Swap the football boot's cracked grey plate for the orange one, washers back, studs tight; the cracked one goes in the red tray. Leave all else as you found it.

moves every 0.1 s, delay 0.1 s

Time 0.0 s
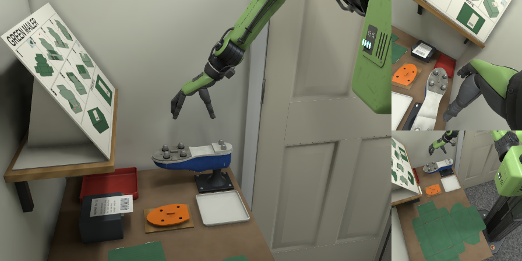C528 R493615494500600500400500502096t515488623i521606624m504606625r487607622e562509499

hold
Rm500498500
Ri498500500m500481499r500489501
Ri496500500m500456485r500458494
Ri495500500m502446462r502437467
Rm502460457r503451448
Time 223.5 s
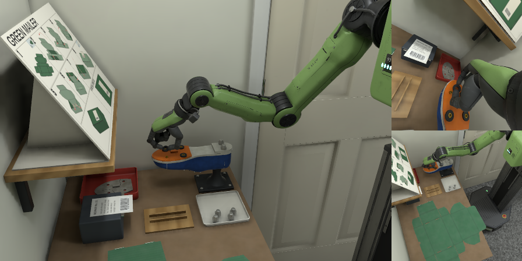C528 R472636476501600508401500516007t518531607i518562608m507545565r490542558e562610492

R502514500500498500500
R500510499
R500507499500499500500
R500505500
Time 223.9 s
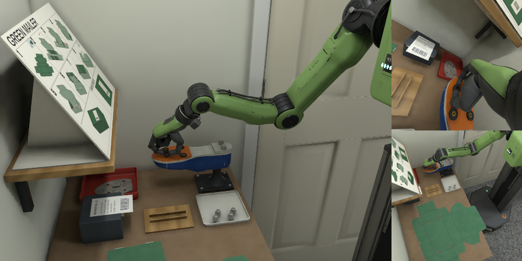C528 R472641476501600508401500513007t518531607i518562608m507545565r490542558e564611492

R500504500
R500503500
R500502500
R500502500
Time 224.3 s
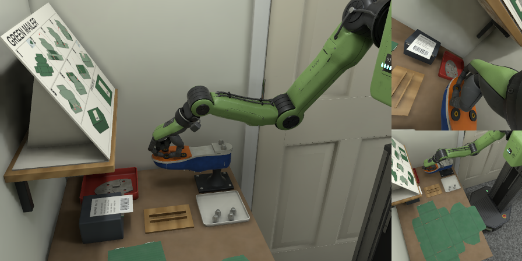C528 R472643476501600508401500513007t518531607i518562608m507545565r490542558e564611492

R500502500
hold
hold
hold
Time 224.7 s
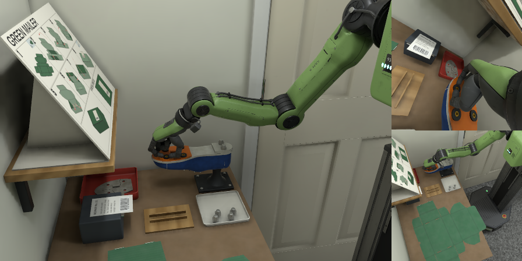C528 R472643476501600508401500513007t518531606i518562608m507545565r490542558e564611492

hold
Rt499501499i500497499
Rt500500501i500499500
Rt500498500i500502500
Rt500497500i500503500
Rt500495501i500505500
Rt499494500i499508500m500499502r500499502
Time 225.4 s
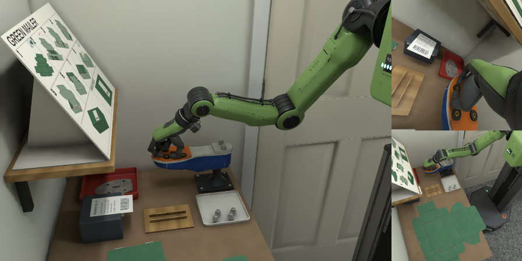C528 R472644476501600508401500513011t518528607i518564607m507545565r490542558e564611492

Rt499496500i498508500m500499505r500499505
Rm500500506r500499506
Ri499503500m499500506r500499505
Rm499500505r500500503
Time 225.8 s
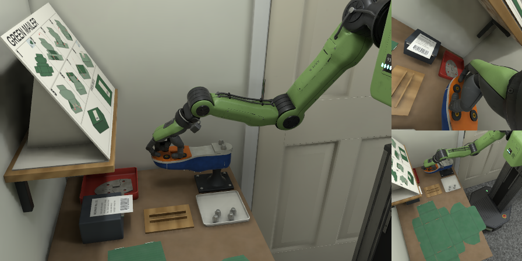C528 R472644476501600508401500513019t517524607i517572607m507544570r490541563e564611492

R500498500r500500502
R500494500i500500501
R500488500500501500500i500498501
R500483500
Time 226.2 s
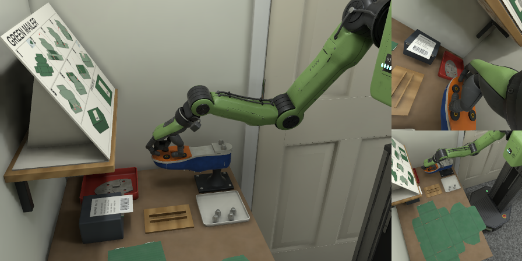C528 R472642476501600508401500513020t517523607i517573608m506544574r490540566e564611492

R501483498500502500500i500498500
R502488496499502500500
R503491494497503501500
R505491492495505501500
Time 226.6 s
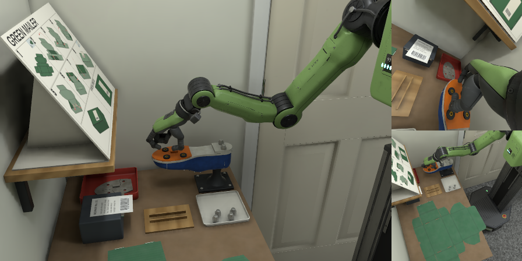C528 R473636475501600507401500516018t517523607i517570608m506544574r490540566e563610492

R506491492495505501500
R505491493496504500500
R503494495498502500500
hold
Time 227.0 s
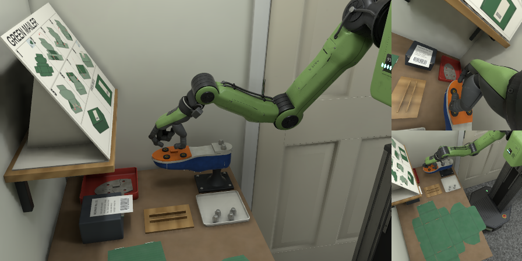C528 R475632472500600500403500522018t517523607i517570608m506544574r490540566e563611491

hold
R500500500
hold
Rt500500501i500501502
Rt501495508i499508510
Rt501482516i498521516
Rt500471515i499528513
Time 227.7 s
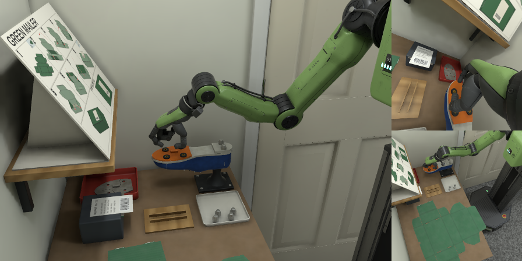C528 R475632472500600500402500522021t517522609i516573612m506544574r490540566e563611491

Rt498472507i500521505
Rt498482500i501512499
Rt498492499
Ri500503499
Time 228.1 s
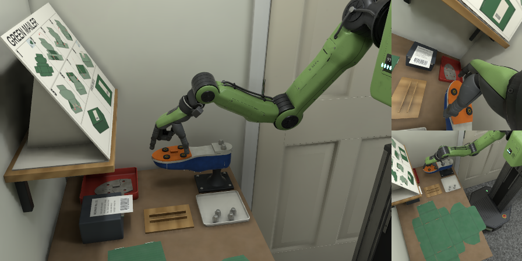C528 R475632472500600500402500522068t516491624i515603625m506544574r490540566e563611491

hold
R503498498t500510502i500492502
R508494495500499500500t500516502i500489502
R519494489500496500500i500488501
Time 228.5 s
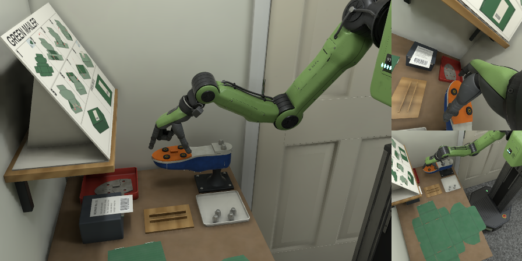C528 R475631472500600500402500522069t515490623i515603624m506544574r490540566e563611491

R534497482500492500500i500489500
R544502476500489500500i500490499
R547504474500486500500t500502498i500489500
R547510474500485499500t500508499i500488500
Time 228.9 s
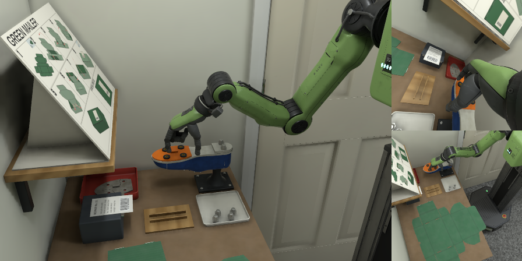C528 R488630465500600500401500512046t515504625i515587626m506544574r490540566e572615490

R545518477500486499500t500510500i500488500
R542527480500487500500t500511500i500488500
R539534483500487500500t500510500i500493500
R536538485500488499500t500509500i500495500
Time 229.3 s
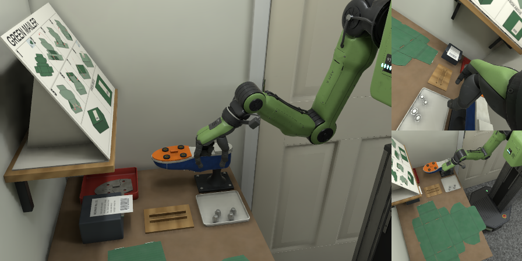C528 R507637456500600500400500491029t515514625i516572626m506544574r490540566e591622487

R534540486500490500500t500510500i500496500
R527540489499492500500t500501499i500496499
R516539493500495500500t500505499i500491498m500500497r500500498
R507533497t500501500i500499500m501500500r500500501
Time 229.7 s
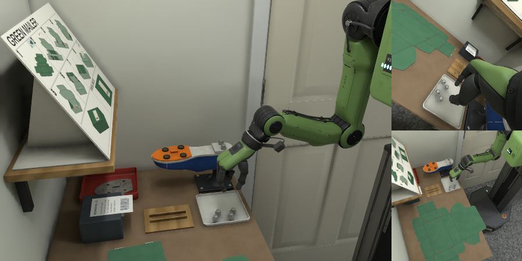C528 R521654451500600500403500475015t515524624i516566625m506544574r490540566e611623484

R502523498t500505500i500498500m501500500r499500500
R501513499500500500500t500501501i499503501m500500502r500500501
Rt500502500i500499500
Ri500502500
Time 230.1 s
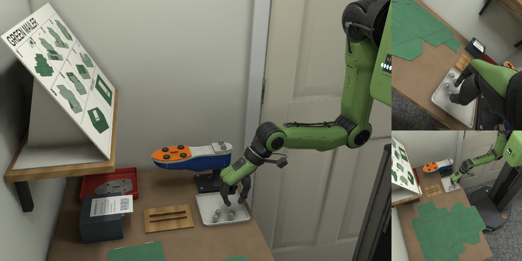C528 R523665450500600500404500473011t515527624i516564625m507543573r490540566e614623484

hold
Ri499502500
hold
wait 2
R499505499500500500500
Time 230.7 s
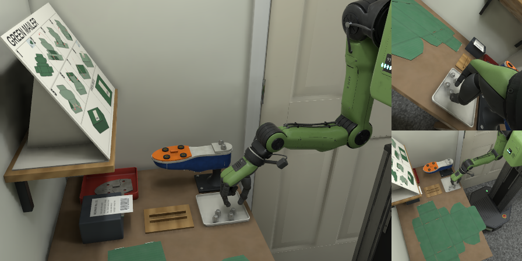C528 R523665450500600500404500473011t515528624i515565625m506544574r490540566e614623484

R498511499
R498514499
R499514499
R500511499
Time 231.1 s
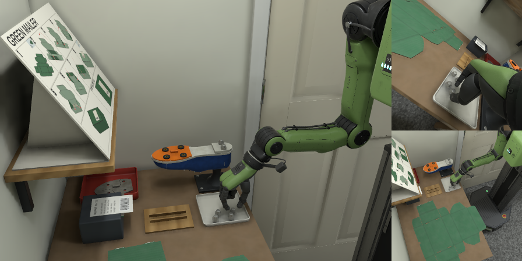C528 R523669450500600500404500473011t515528624i515565625m506544574r490540566e614623483

R500507500
hold
hold
hold
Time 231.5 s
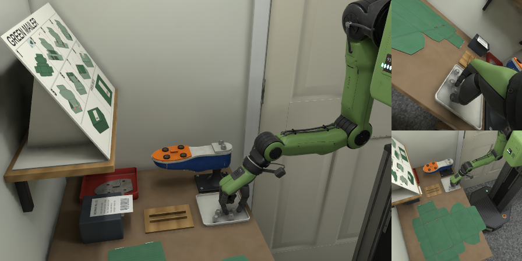C528 R523672449500600500404500473011t515528624i515565625m506544574r490540566e614623483

Rt499504500i500496500
hold
Rt500504500i501496500
Rt500504500i500496500
Rt501500500i500499500
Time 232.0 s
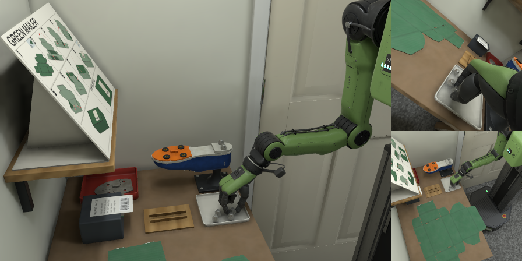C528 R523672449500600500404500473006t515532624i516562625m506544574r490540566e614623483

Rt501504499i501496499m500500499
Rt501508497i502492497m500500497r500500497
Rt500511496i501490496
R500499499m500500497r500500497
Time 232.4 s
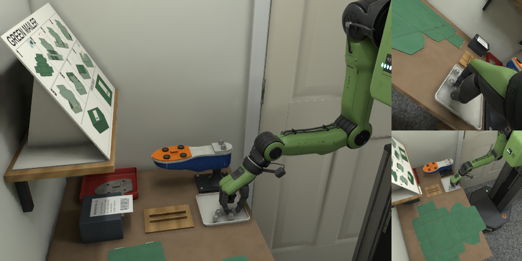C528 R523672449500600500404500473004t515533624i516560625m506544572r490540564e614623483

R500497499t500511497i501490497m500500497r500500497
R500494500m500500497
R500491500t501510497m500500497r500500497
R500487500m500500497r500500497
